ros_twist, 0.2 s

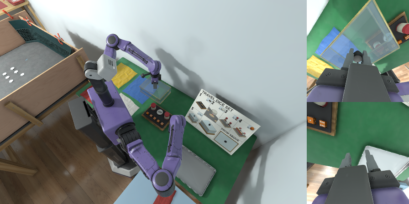R 351 -290 127, 0 0 -100, 75 -66 0, 45. L 422 112 190, -1 0 -100, -51 -86 1, 27. Base. Camera 76 -567 1146, 23 49 -84, 87 -48 -4

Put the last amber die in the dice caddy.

right_twist: {linear: {x: 0.000, y: 0.000, z: 0.000}, angular: {x: 0.00, y: 0.00, z: 0.00}}
right_gripper: {position: 0.045}
left_twist: {linear: {x: -0.075, y: -0.167, z: 0.003}, angular: {x: 0.02, y: 0.00, z: -0.03}}
left_gripper: {position: 0.020}
cmd_vel: {linear: {x: 0.000, y: 0.000}, angular: {z: 0.00}}
